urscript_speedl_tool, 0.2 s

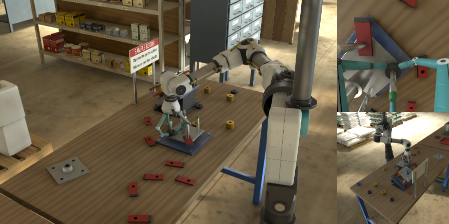R 2 967 1531, 0 100 0, -95 0 31, 33, tips 0 -22 167, 19 11 167, -21 12 167. Base. Camera 988, -1 48 88, 100 1 0

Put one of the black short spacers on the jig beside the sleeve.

speedl(in_tool([-0.003, 0.000, -0.004, 0.00, 0.00, 0.00]), a=5)
rq_move(229)
set_thumb([0.000, -0.040, 0.017])
set_index([0.051, 0.028, 0.029])
set_middle([-0.054, 0.035, 0.031])
set_base([0.000, 0.000, 0.00])
